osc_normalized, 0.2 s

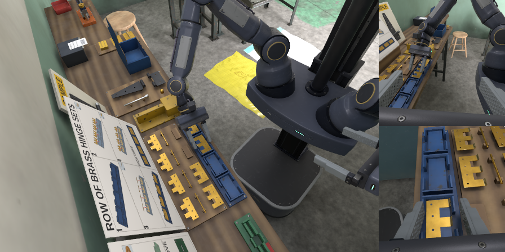R 480 -172 44, 24 72 -66, 95 -30 1, 50. L 383 174 302, -8 -95 -29, -99 9 -4, 110. Base. Camera 809 158 824, -37 -44 -82, -71 71 -6

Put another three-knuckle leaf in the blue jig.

[0.165, 0.124, 0.048, 0.017, -0.004, -0.001, 0.09, 0.000, 0.000, 0.000, 0.000, 0.000, 0.000, -1.00, 0.000, 0.000, 0.000]
